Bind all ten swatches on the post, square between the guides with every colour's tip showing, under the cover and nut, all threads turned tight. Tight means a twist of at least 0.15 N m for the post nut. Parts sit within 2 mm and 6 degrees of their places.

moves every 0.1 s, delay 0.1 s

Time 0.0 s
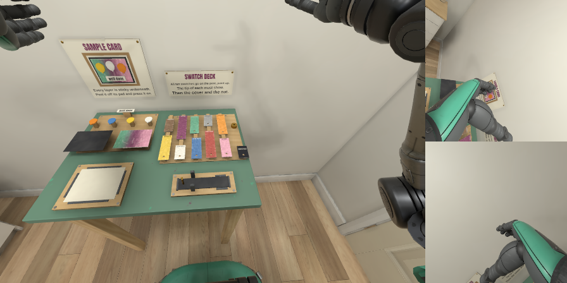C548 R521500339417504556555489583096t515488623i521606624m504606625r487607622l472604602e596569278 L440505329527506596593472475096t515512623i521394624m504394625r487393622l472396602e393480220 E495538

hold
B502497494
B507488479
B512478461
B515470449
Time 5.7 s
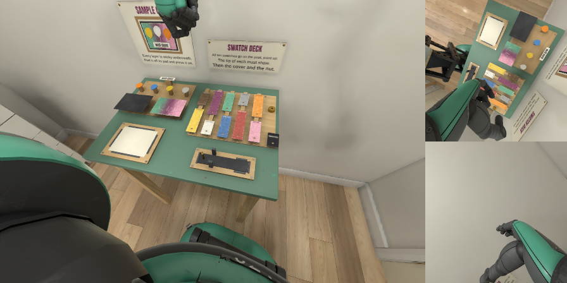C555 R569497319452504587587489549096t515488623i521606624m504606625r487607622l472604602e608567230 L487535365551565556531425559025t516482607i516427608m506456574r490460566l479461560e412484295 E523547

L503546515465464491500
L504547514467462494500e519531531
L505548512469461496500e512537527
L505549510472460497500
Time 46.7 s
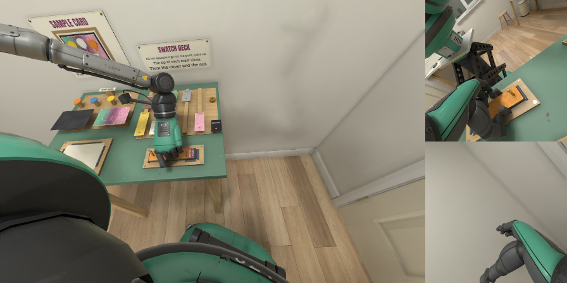C555 R570498319452504587587489549096t515488623i521606624m504606625r487607622l472604602e608567230 L457608313497600500495500600024t517481607i517427608m506456565r490458558l478459553e405509306 E523547

L500499500i499499499m500500506
L500497500m500500505r500500504l500501502
L500493500r500500502l500500502e496501497
L500485499r500500502
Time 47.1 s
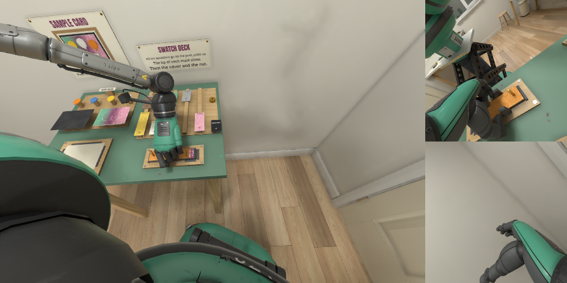C555 R570498319452504587587489549096t515488623i521606624m504606625r487607622l472604602e608567230 L457607313497600500495500600025t517481607i516426607m506456573r490459563l478461557e404509306 E523547

L499478500m500500501r500500502
L497475502500498500500r500500502l501500501
L493477505500495500500
L486483512500485500500
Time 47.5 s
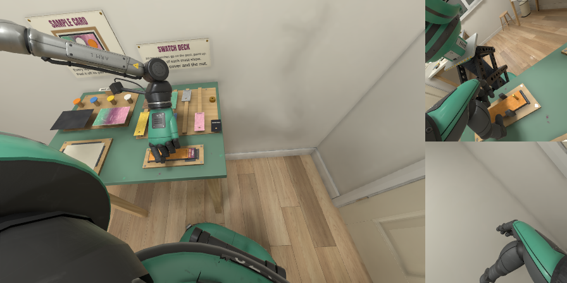C555 R570497319452504587587489549096t515488623i521606624m504606625r487607622l472604602e608567230 L456599313497600500494499600025t517481607i516426607m506456574r490459566l478460559e401507302 E523547

L479490518500476500500
L476496521500470499500e468527473
L477499520500468499500e469535471
L483501515500473500500e475537474
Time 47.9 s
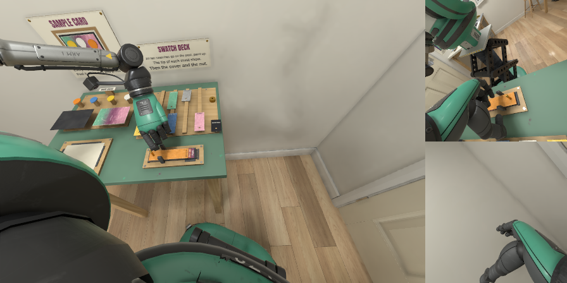C555 R570497319451504587587489549096t515488623i521606624m504606625r487607622l472604602e608567230 L448595321498600500460500592025t517481607i516426607m506456574r490459566l479460559e390513293 E523547

Re500500500 L488501510500479501500e484527481
L492501508500483500500e493503488
L491500509501483500500e499481493
L487500511501478500500
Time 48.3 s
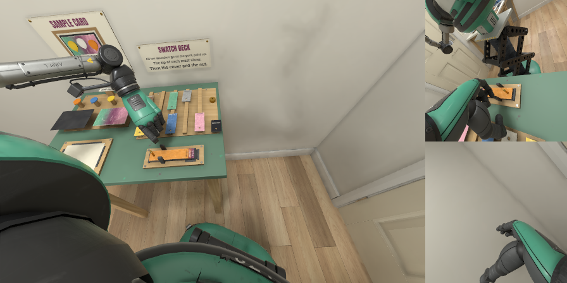C555 R570498319451504587587489549096t515488623i521606624m504606625r487607622l472604602e608568230 L443596326499600499432500574025t517481607i516426607m506456574r490459566l479460559e383521284 E523547

L483502514501471500500
L480501518501467499500
L478503518500465499500
L477505519500466499500
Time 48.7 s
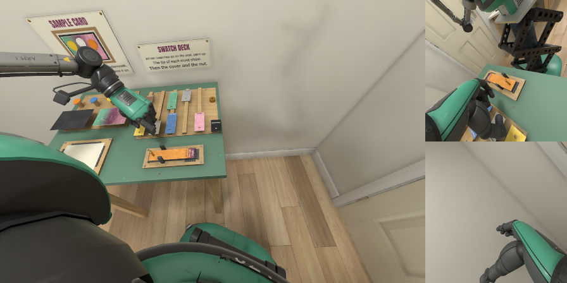C555 R570497319452504587587489549096t515488623i521606624m504606625r487607622l472604602e608567230 L436596331499600499410500544025t517481607i516426607m506456574r490459566l479460559e383510281 E523547

L477508520501467500500
L480513518501472500500
L483517515501479500500
L490518509500488500500
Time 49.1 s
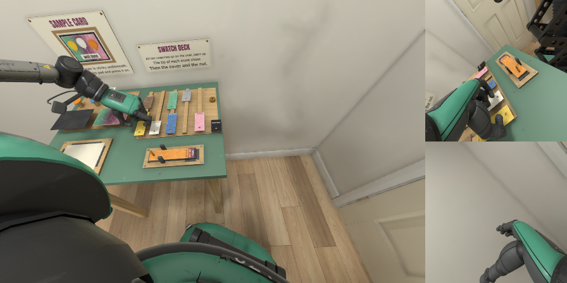C555 R570497319452504587587489549096t515488623i521606624m504606625r487607622l472604602e608567230 L427601340500600500400500499025t517481607i516426607m506456574r490459566l479460559e383506277 E523547

L496515504
L500509501
hold
hold
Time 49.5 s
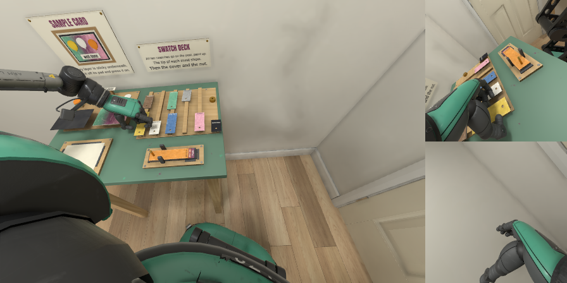C555 R570497319452504587587489549096t515488623i521606624m504606625r487607622l472604602e608567230 L426606341500600499400500495025t517481607i516426607m506456574r490459566l479460559e383509278 E523547

hold
hold
L498503500
L497506500
L498508500
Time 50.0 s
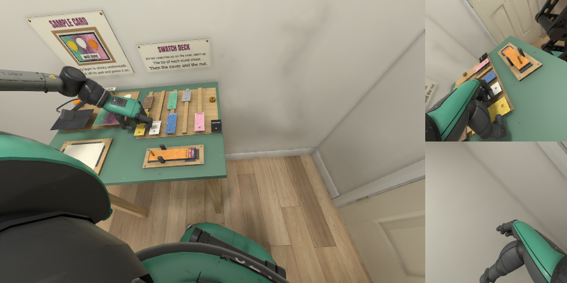C555 R570497319452504587587489549096t515488623i521606624m504606625r487607622l472604602e608567230 L425606341500600500400500495025t517481607i516426607m506456574r490459566l479460559e383509278 E523547

L499507500
L499505500
Lt500498499i500502500
L500501500t500495499i500505500
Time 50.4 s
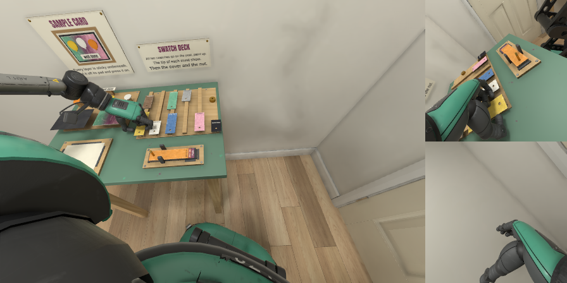C555 R570497319452504587587489549096t515488623i521606624m504606625r487607622l472604602e608567230 L425609341500600500400500495025t517481607i516426607m506456574r490459566l479460559e382511279 E523547

hold
Lt500497500i500505500
Li500501500
Lt500500499i500502500m500500499r500500499
Lt500498499i501503499m500500497r500500497l500500498
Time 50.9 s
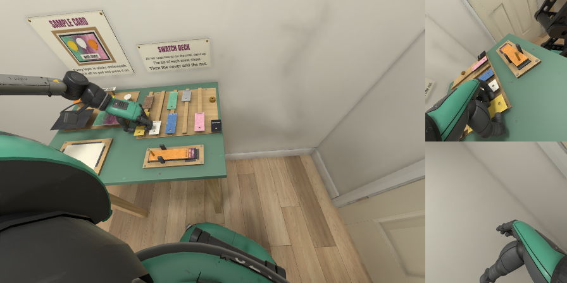C555 R570497319452504587587489549096t515488623i521606624m504606625r487607622l472604602e608567230 L425609341500600500400500495019t517477606i517430608m506456574r490459566l479460559e382511279 E523547

L500498498
L500497495t500496500i500504499m500500497r500500497l501500497
L501498487t500496499i500505499m500500497r500500497
L502499480m500500497l501499498
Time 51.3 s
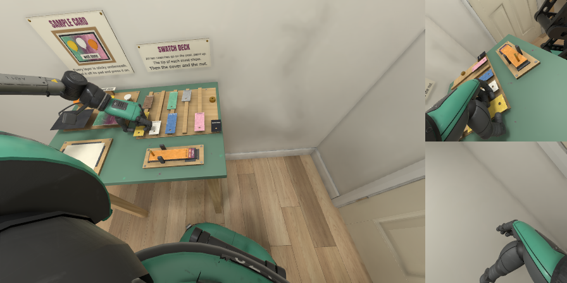C555 R570497319452504587587489549096t515488623i521606624m504606625r487607622l472604602e608567230 L425608339500600500400500495019t517477607i517431608m506456571r490460563l479460557e382510278 E523547

L502500480m500500497r500500497l500500498
L502501485t500497499i500504499
L501501492500500499500t500499500i500501500m500500501r500500501l500501500
Lt500501500i500499500l500500501
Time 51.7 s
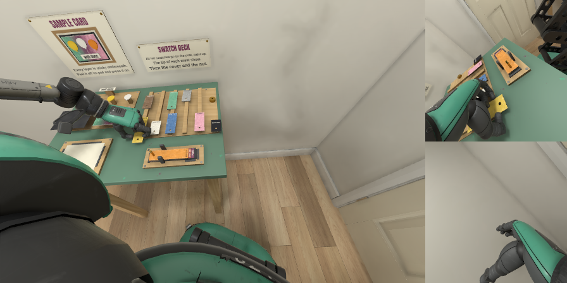C555 R570497319452504587587489549096t515488623i521606624m504606625r487607622l472604602e608567230 L426609332500600500400500495018t517477607i517430608m506456568r490460560l479460554e383505275 E523547

Lt500502500
Lt500503500i500498500
L500500500t500504500i500496500m500500501l501500501
Lt500502500m500500503r500500502l500500502
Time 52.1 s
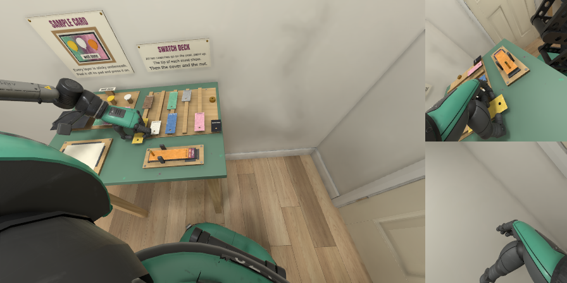C555 R570497319452504587587489549096t515488623i521606624m504606625r487607622l472604602e608567230 L425609332500600500400500495022t517480607i517428608m506456569r490460562l479460556e383505275 E523547

Lm500500504l500501502
Li500499499r500500502l500500502
L500498502m500500502r500500502l500500502
L500496505r500500502
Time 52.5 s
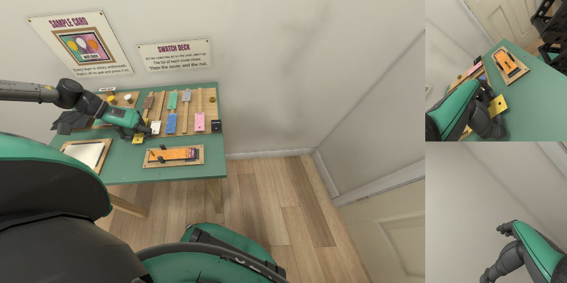C555 R570497319452504587587489549096t515488623i521606624m504606625r487607622l472604602e608567230 L425609332500600500400500495025t517481607i517426608m506456573r490460564l478461558e383505275 E523547

L499496512m500500501
L499497519
L499499521
L499502518
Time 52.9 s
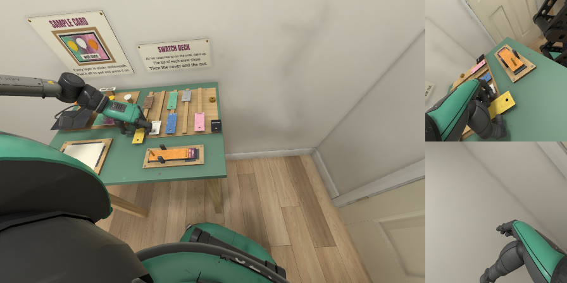C555 R570497319452504587587489549096t515488623i521606624m504606625r487607622l472604602e608567230 L425607338500600500400500495025t517481607i517426607m506456574r490460566l478461559e383507277 E523547

L499504510
L500504504t500498500i500503500
Lt500496499i500505500
hold
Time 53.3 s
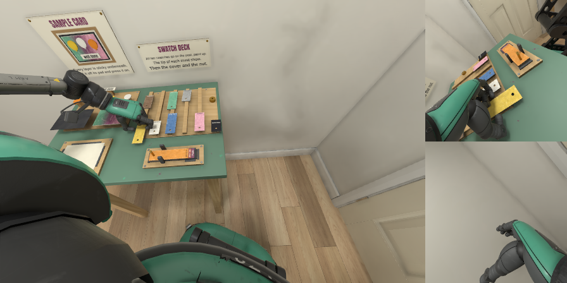C555 R570497319452504587587489549096t515488623i521606624m504606625r487607622l472604602e608567230 L425609342500600500400500495023t517480607i517427607m506456574r490460566l478461559e382512279 E523547

Lt500497500i500505500
Lt500497500
Lt500501500i500501500
Lt500498499i501503499m500500498r500500498l501500499
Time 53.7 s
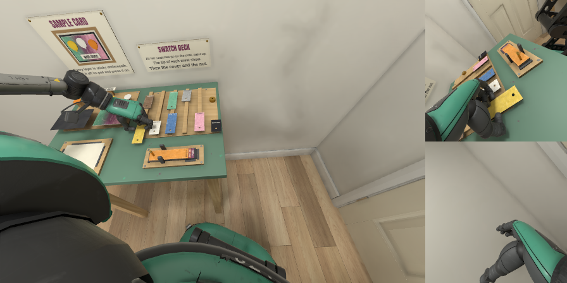C555 R570497319452504587587489549096t515488623i521606624m504606625r487607622l472604602e608567230 L425609342500600500400500495019t517477607i517431608m506456574r490460566l478461559e382512279 E523547

Li501503498m500500497r500500497l501500497
Lt500496499i500504499m500500497
L500498499i500505499m500500497r500500497
L500495499m500500497r500500497l500500498
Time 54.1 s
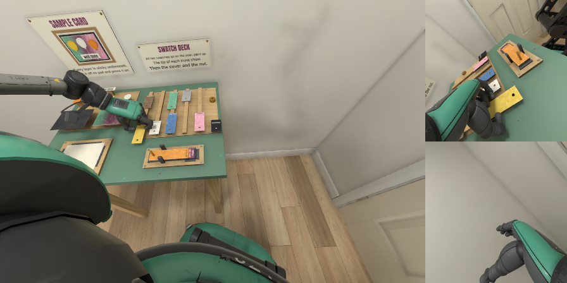C555 R570497319452504587587489549096t515488623i521606624m504606625r487607622l472604602e608567230 L425609342500600500400500495019t517477607i517431608m506456571r490460562l479461556e382511279 E523547

L500487500i501505498m500500497l500500498
L502478499500502500500m500500497r500500497l500499498
L507472494500509501500
L513472489500518501500m500500497r500499498l500499498
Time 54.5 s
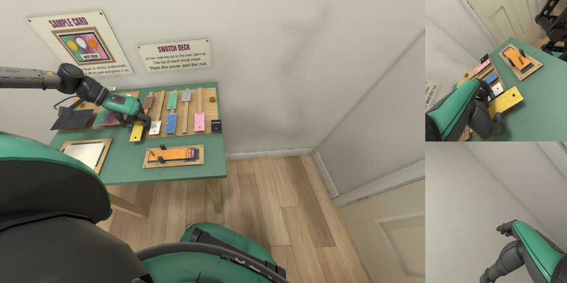C555 R570497319452504587587489549096t515488623i521606624m504606625r487607622l472604602e608567230 L426603341500600500400500497019t517477607i517431608m506456567r490460560l479460554e383508278 E523547

L520479484500527501500
L525488481499532501500
L527496479499534501500m500499499r499499499e499521513
L526499480499534500500
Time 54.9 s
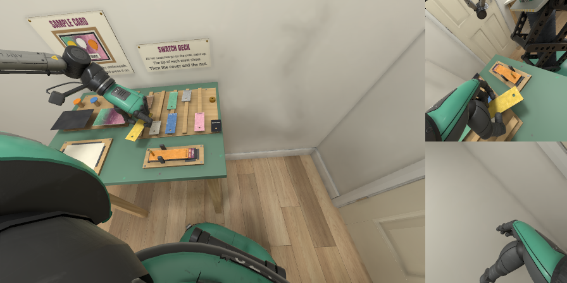C555 R570497319452504587587489549096t515488623i521606624m504606625r487607622l472604602e608567230 L434595335499600500406499535019t517477607i517431608m506456565r490459558l478459553e384507279 E523547

L522500483499530500500
L518500486499526500500
L516500487499523500500e496558505
L513500489500520500500e499584499
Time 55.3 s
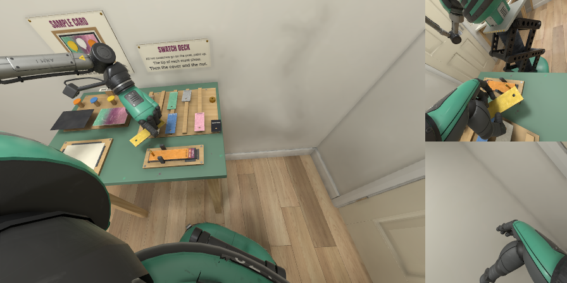C555 R570497319452504587587489549096t515488623i521606624m504606625r487607622l472604602e608567230 L443595328499600499428499570019t517477607i517431608m506455564r490458558l478459552e383519284 E523547

L512500491500517501500e507576502
L510500492500515501500e512550505
L512500491500516501500e513531509
L517500487500520501500e515523513
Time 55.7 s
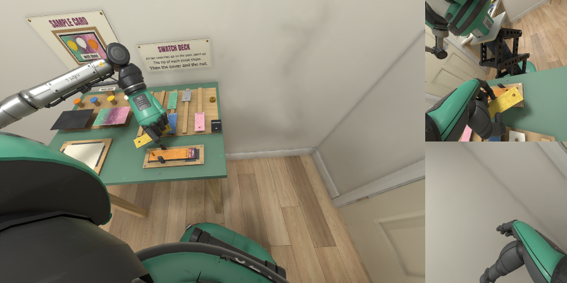C555 R570497319452504587587489549096t515488623i521606624m504606625r487607622l472604602e608567230 L448595324498600500447500585019t517477607i517431608m506455564r490458558l478459552e385546285 E523547

L523500483499527501500e519518519
L526500480499529501500e521512522
L525500481500526501500e520508521
L520500484500518501500e515505516
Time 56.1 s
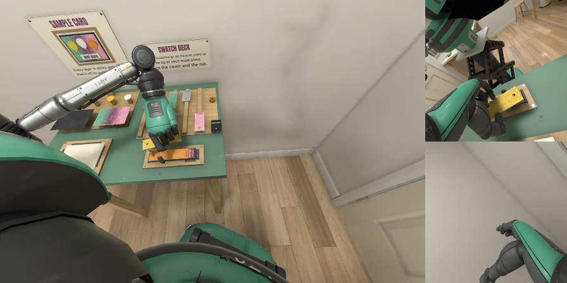C555 R570498319452504587587489549096t515488623i521606624m504606625r487607622l472604602e608567230 L457596317497600500480500598019t517477607i517431608m506455564r490458558l478459552e392554292 E523547

L514500489499511500500e510503511
L508500493499505500500e505501505
L503500497500502499500
hold
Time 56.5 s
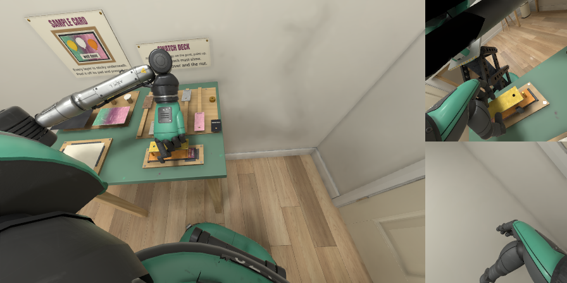C555 R570497319452504587587489549096t515488623i521606624m504606625r487607622l472604602e608567230 L462596313496600500495500600019t517477607i517431608m506455564r490458558l478459552e396555297 E523547

hold
L499500500
L495501499
L490503498e491489495
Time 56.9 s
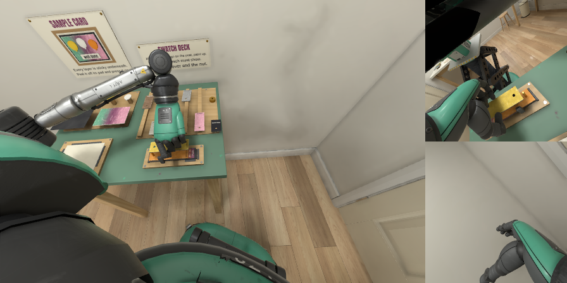C555 R570498319452504587587489549096t515488623i521606624m504606625r487607622l472604602e608567230 L462596313497600500495500600019t517477607i517431608m506455564r490458558l478459552e396555296 E523547

L488505498e489485495
L489505499500499499500e490486495
L492505499e494492496
L496504500
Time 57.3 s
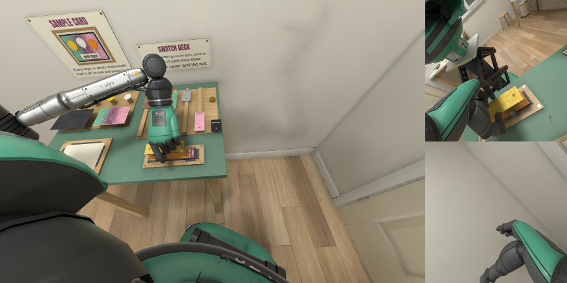C555 R570497319452504587587489549096t515488623i521606624m504606625r487607622l472604602e608567230 L457598312498600500494500600019t517477607i517431608m506455564r490458558l478459552e392549294 E523547

L499503500
L500503500
L500504500
L500504500
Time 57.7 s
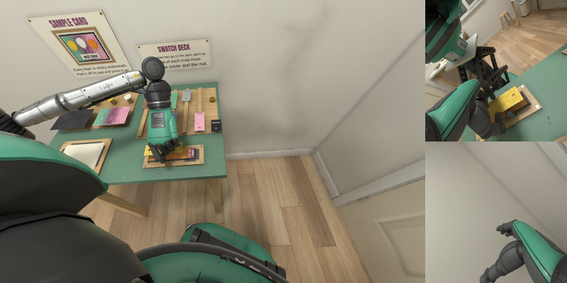C555 R570497319452504587587489549096t515488623i521606624m504606625r487607622l472604602e608567230 L457600312498600500494500600019t517477607i517431608m506455564r490458558l478459552e391550294 E523547

L500503500
hold
hold
L500499499
L500500499
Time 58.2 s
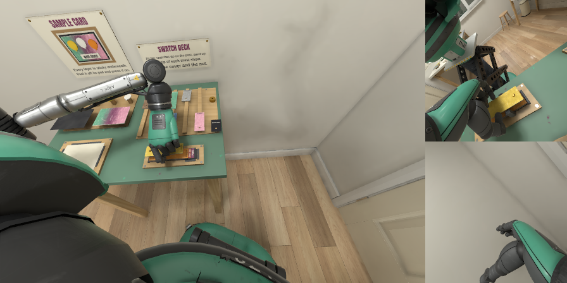C555 R570497319452504587587489549096t515488623i521606624m504606625r487607622l472604602e608567230 L457600312498600500494500600019t517477607i517431608m506455564r490458558l478459552e391550294 E523547

L500503500
L500507500
L500512500
L500514500
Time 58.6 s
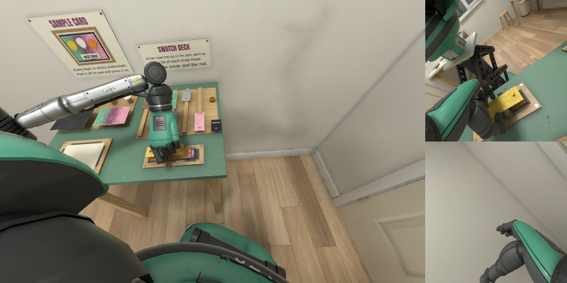C555 R570497319452504587587489549096t515488623i521606624m504606625r487607622l472604602e608567230 L457602312498600500494500600019t517477607i517431608m506455564r490458558l478459552e392550293 E523547

L500512500
L500508500i500503499
L500504500t500499500i500501500
Lt500501500i500499500
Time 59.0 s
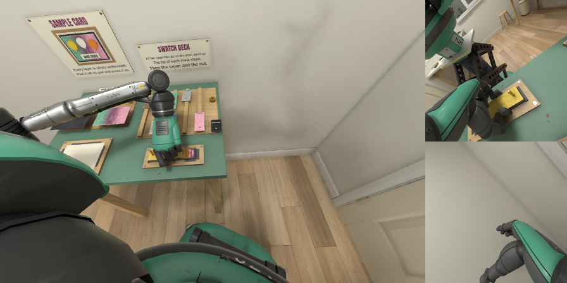C555 R570497319452504587587489549096t515488623i521606624m504606625r487607622l472604602e608567230 L457607312498600500494500600019t517477607i517431608m506455564r490458558l478459552e392552293 E523547

Lt500502500
Lt500503500i500498500
Li500496500m500501504r500501502l500501502
Lm500501507r501503503l500501504
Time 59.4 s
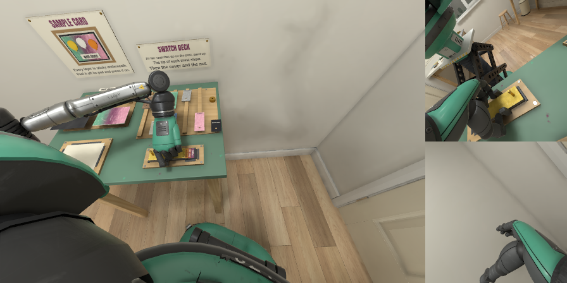C555 R570497319452504587587489549096t515488623i521606624m504606625r487607622l472604602e608567230 L457607312498600500494500600022t517479607i517429608m506455564r490458558l478459553e392552293 E523547

Lm500501507r500501506l500501503
Lm500500505
L500497499m500500503l501500502
L500493499i499500500m500500502r500500502
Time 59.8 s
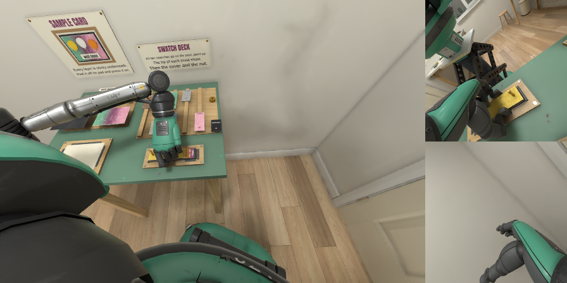C555 R570497319452504587587489549096t515488623i521606624m504606625r487607622l472604602e608567230 L457607312498600500494500600024t517480607i517426608m506456572r490460563l478460556e392552293 E523547

L500485500r500500502
L500477501m500500501r500500502l500500502
L499474506500498500500
L498477514500494500500
